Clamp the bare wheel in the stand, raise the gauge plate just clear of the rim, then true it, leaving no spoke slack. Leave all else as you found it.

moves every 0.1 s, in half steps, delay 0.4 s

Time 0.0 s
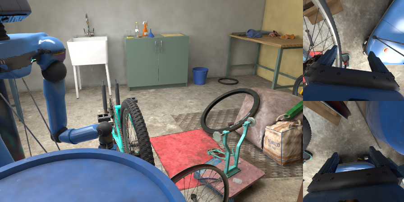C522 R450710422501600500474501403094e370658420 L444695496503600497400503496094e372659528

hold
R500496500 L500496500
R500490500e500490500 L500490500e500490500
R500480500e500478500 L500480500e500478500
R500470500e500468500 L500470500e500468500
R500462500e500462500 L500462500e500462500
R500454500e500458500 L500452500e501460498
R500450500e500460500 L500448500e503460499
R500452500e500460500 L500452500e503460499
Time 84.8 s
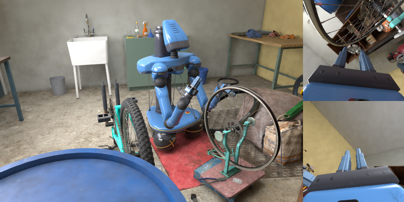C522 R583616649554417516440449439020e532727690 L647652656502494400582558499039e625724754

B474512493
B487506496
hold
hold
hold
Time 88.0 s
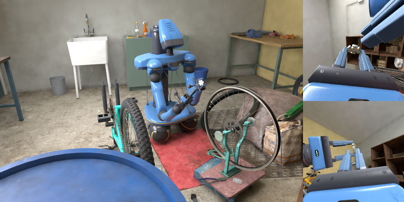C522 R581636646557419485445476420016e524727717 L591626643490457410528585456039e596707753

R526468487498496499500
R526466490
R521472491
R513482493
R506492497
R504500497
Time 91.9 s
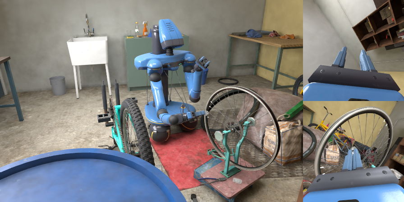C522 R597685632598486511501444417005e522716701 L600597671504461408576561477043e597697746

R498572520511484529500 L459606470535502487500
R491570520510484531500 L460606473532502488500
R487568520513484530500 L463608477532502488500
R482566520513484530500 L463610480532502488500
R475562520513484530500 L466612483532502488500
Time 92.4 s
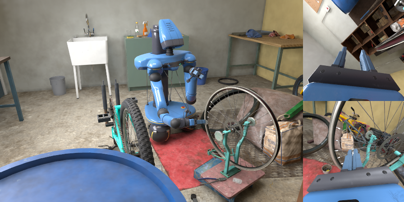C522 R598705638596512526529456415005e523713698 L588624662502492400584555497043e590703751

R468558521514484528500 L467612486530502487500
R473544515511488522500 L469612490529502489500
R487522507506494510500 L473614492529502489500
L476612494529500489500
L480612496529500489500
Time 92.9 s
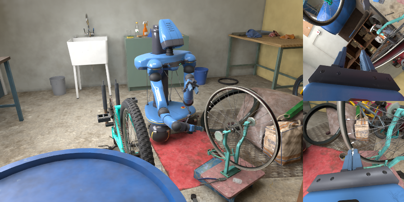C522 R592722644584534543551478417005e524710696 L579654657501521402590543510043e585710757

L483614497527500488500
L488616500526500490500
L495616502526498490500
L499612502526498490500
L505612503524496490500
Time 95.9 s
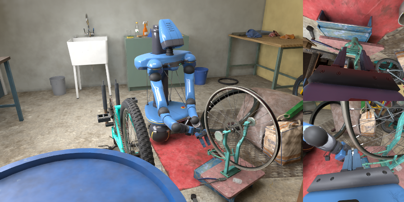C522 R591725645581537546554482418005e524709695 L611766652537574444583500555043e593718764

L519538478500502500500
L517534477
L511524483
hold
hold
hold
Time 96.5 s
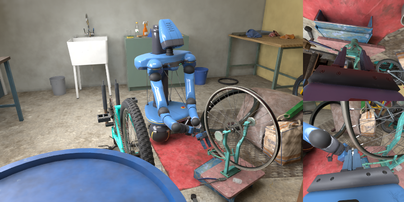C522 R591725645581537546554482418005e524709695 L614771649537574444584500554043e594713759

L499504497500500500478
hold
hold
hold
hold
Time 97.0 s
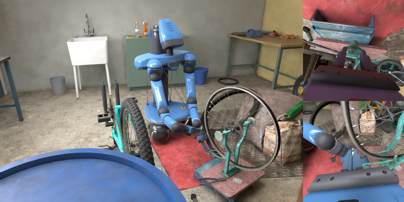C522 R591725645581537546554482418005e524709695 L615773647537574444584500554043e594712758

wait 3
L501498498
L502492497
L503488495
L501490494
hold
L499500497
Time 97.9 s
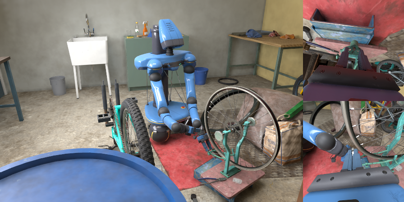C522 R591725645581536546554482418005e524709695 L615773647537574444584500554031e595712758

hold
hold
hold
L498502499500500500514
L498502499500500500509
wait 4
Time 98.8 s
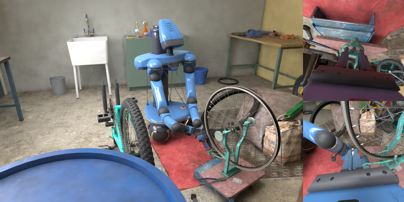C522 R591725645581537546554482418005e524709695 L616771646537574444584500554031e595711757

L499502502
L493488512
L487474523499498502500
L490484526496494511500
L495504522493488521460
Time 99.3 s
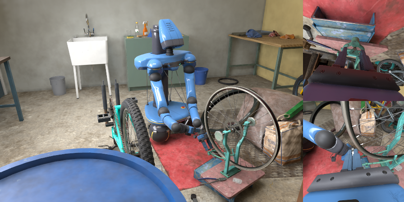C522 R590725645581537546554482418005e524709695 L615771646537574444584500554040e594712757

L499514518491486525500
L502514517490484526500
L503516515490484526500
L502514513490486526500
L503514511490486526500
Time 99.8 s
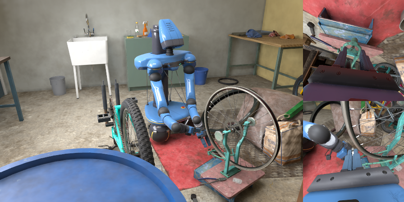C522 R591725645581536546554482418005e524709695 L613768653531576442579514560040e595720766

L506514510490486526500
L507514508490486526500
L509514505491486525500
L508512502491486525500
L511512501490484526500
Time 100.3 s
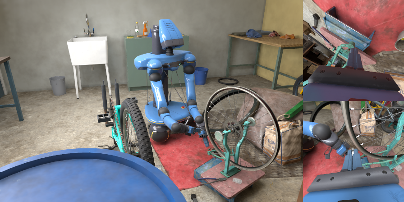C522 R591725645581537546554482418005e524709695 L614771657520576438562539568000e598724773

L512514500490484526500
L513514498490486526500
L515514497490486526500
L515514494490486526500
L516514493491486525500
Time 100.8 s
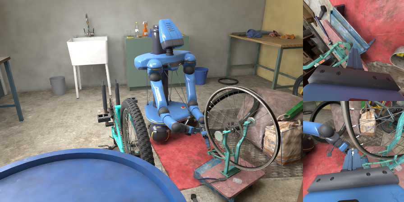C522 R591725645581537546554482418005e524709695 L616774658511573433540559570000e601727776

L517512489491486525500
L520514488490484526500
L518512487491486525500
L511508492494492515500
hold
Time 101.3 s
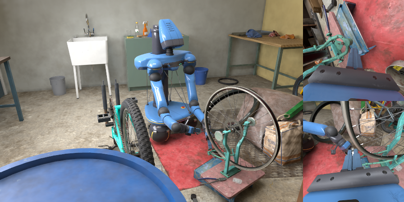C522 R591725645581537546554482418005e524709695 L621777656503568427513572568000e604727777

L500504500
hold
L499506497
L499514486
L497522473
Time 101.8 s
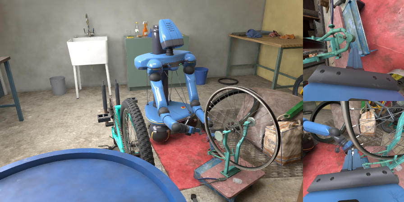C522 R591725645581537546554482418005e524709695 L624778654500564423500577564000e606726776

L498524471
L499520477
L501506487
L500490496
L497476501498508499500
L496462503496516500500
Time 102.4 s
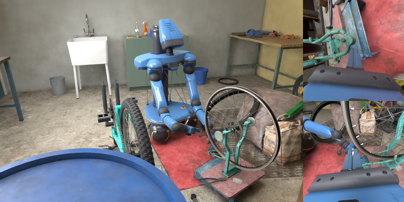C522 R591725645581537546554482418005e524709695 L623782649500564423500577564000e607720768

L496450503492522502500
L497446501489524503500
L499444497488526500500
L500442496488526500500
L501444494487524502500
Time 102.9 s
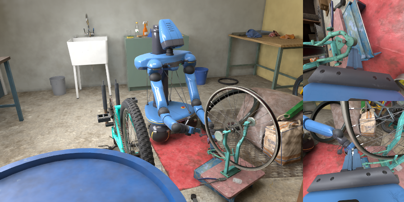C522 R591725645581536546554482418005e524709695 L622777649493563423505577563000e609722771

L502450492489520503500
L505460491492516502500
L506470490492510502500
L506480490495504502500
L505486491496502500500
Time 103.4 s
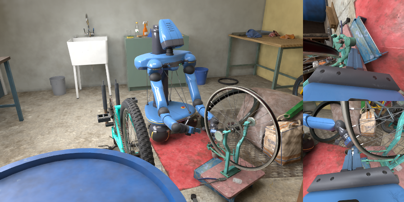C522 R591725645581536546554482418005e524709695 L621764650472557422519582554000e613721771

L505488491
hold
hold
R518496512502500501500 L503496495500498500500
R536492527504500500500 L500498496500500500500
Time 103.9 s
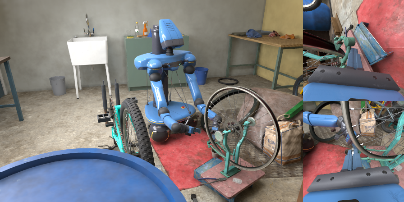C522 R591725645581536546554482418005e524709695 L621760650465554424523584549000e615720770

R543492533
R541496530503502499500 L500498496
R530500519
R517496511503500499500
R500472512510498499500
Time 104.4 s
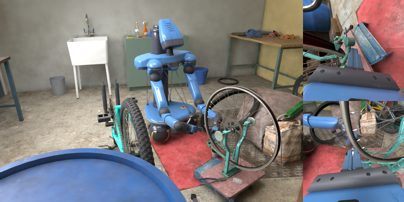C522 R597723650581536546554484418005e527712698 L621760650464554424523584549000e615720769

R493444517518498496500
R490416517528498495500
R491396516535498494500
R496388507535500494500
R498386499535502494500
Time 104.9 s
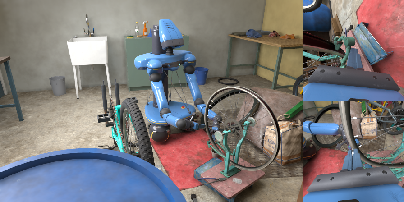C522 R600716654581532549554490416005e528714700 L621760650464554424523584549000e615720769

R496386486538502494500
R493390476535502494500
R492406468530504496500
R493430471523504497500
R496464482514502496500
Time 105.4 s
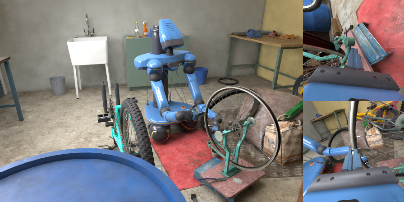C522 R598686655583511555554515417005e528707694 L621760650465554424523584549000e615720769

R499490493
hold
hold
hold
hold
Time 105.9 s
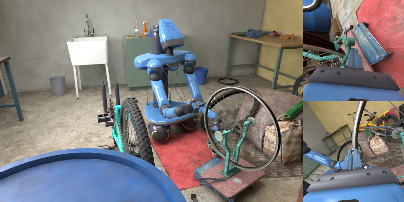C522 R597670650584499555553528420005e528700689 L621760650465554424523584549000e615720769

hold
hold
hold
hold
hold
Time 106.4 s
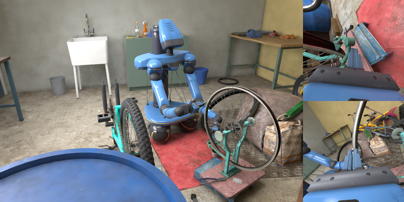C522 R597670650584499555553528420005e528700689 L621760650465554424523584549000e615720769

hold
hold
hold
hold
hold
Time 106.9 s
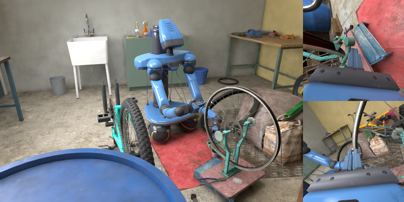C522 R597670650584499555553528420005e528700689 L621760650465554424523584549000e615720769

hold
hold
hold
hold
hold
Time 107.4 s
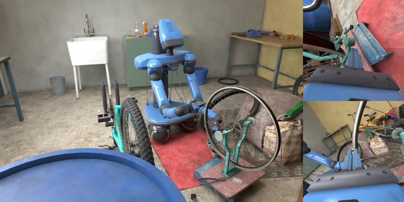C522 R597670650584499555553528420005e528700689 L621759650465554424523584549000e615720769

hold
hold
hold
hold
hold
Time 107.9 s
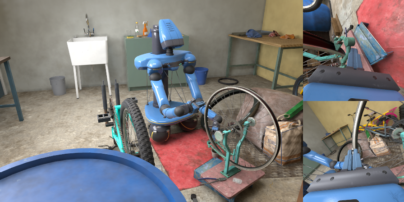C522 R597670650584499555553528420005e528700689 L621759650465554424523584549000e615720769

hold
hold
hold
hold
hold
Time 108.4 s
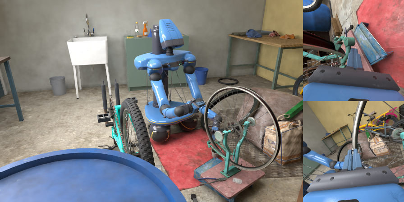C522 R597670650584499555553528420005e528700689 L621759650465554424523584549000e615720769

hold
hold
hold
hold
hold
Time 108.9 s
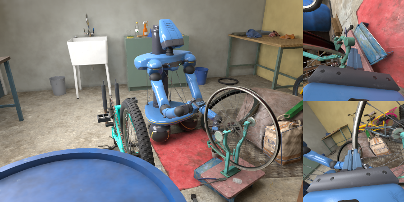C522 R597670650584499555553528420005e528700689 L621759650465554424523584549000e615720769

hold
hold
hold
hold
hold
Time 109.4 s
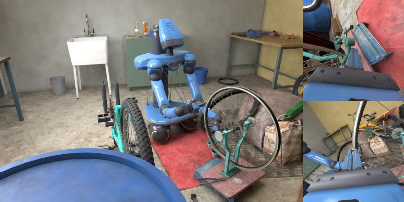C522 R597670650584499555553528420005e528700689 L621759650465554424523584549000e615720769

hold
R506480490507502499500
R513458480514504499500
R522456485516504500500
R526466494514502499500
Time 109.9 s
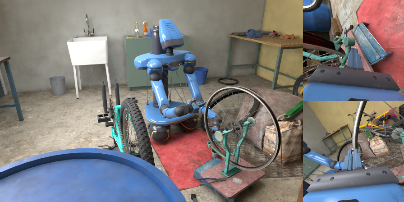C522 R597670650584499555553528420005e528700689 L621759650465554424523584549000e615720769

R522482501
R513502505500502500500
R499534518490498501500
R487568527478496502500
R483604534469494503500
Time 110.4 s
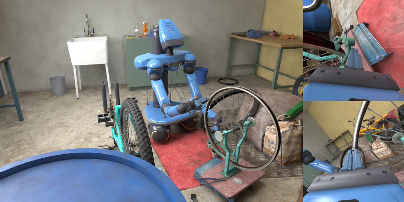C522 R603660648585493552551537422005e531696687 L621759650465554424523584549000e615720769

R483628534461492504500
R491638525458494506500
R497640514456496505500
R497642498456498505500
R495640481459500504500
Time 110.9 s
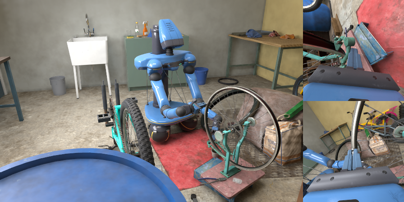C522 R599681655583507555553520418005e528706693 L621759650465554424523584549000e615720769

R495618472465500506500
R495588472472502505500
R498548483484502505500
R499518493
hold
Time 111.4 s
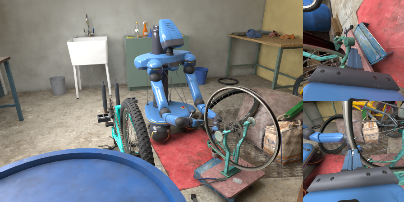C522 R598717653581530549554490417005e527713699 L621759650465554424523584549000e615720769

hold
hold
hold
hold
hold
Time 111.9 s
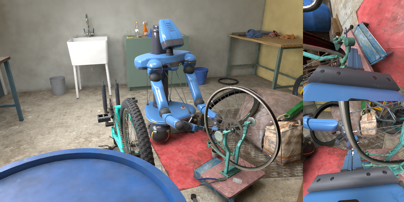C522 R598723651581536546554485417005e527713699 L621759650465554424523584549000e615720769

hold
hold
hold
hold
hold
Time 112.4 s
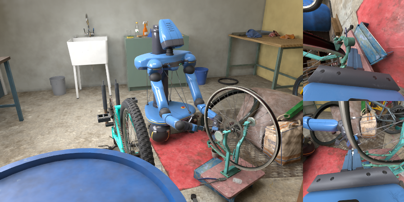C522 R598723651581536546554485417005e527713699 L621759650465554424523584549000e615720769

hold
hold
hold
hold
hold
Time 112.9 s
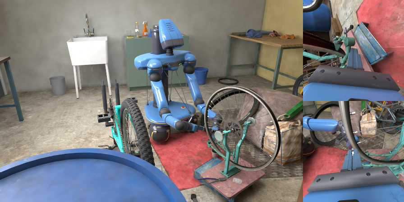C522 R598723651581535546554485417005e527713699 L621759650465554424523584549000e615720769

hold
hold
hold
hold
hold
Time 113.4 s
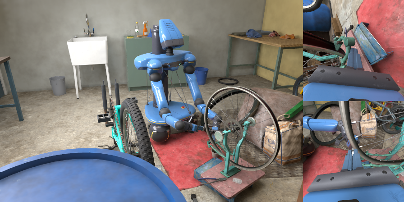C522 R598723651581536546554485417005e527713699 L621759650465554424523584549000e615720769

hold
hold
hold
hold
hold
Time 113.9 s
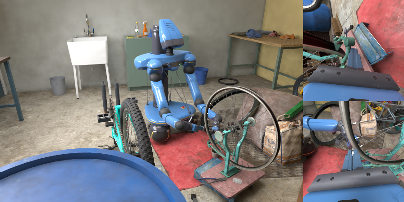C522 R598723651581536546554485417005e527713699 L621759650465554424523584549000e615720769

hold
hold
hold
hold
hold
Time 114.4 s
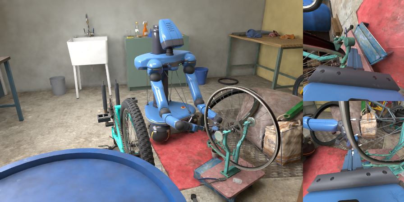C522 R598723651581536546554485417005e527713699 L621759650465554424523584549000e615720769

hold
hold
hold
hold
hold
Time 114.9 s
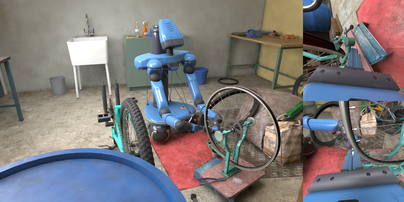C522 R598723651581536546554485417005e527713699 L621759650465554424523584549000e615720769

hold
hold
hold
hold
hold
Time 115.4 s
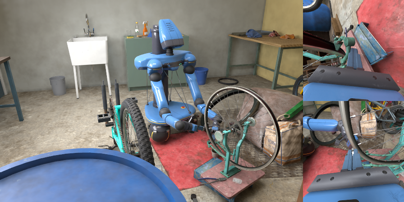C522 R598723651581536546554485417005e527713699 L621759650465554424523584549000e615720769

hold
R502502501
R509502505
R517502510
R517502510
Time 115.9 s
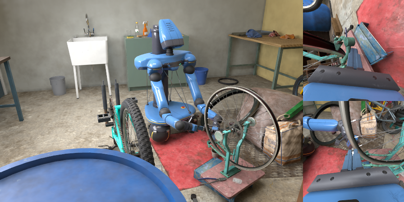C522 R598723651581536546554485417005e527713699 L621759650465554424523584549000e615720769

R511496509
R500468512510498499500
R492434518523498497500
R490398517533500493500
R492374514541500493500
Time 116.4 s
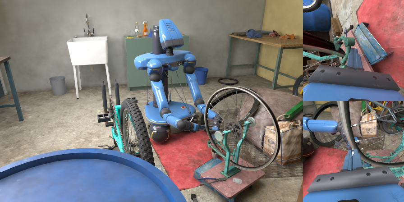C522 R601722653581536546554485417005e528714700 L621759650465554424523584549000e615720769

R499364506542500494500
R504362493545502493500
R505364475545504493500
R504370461542506494500
R503392454535506494500
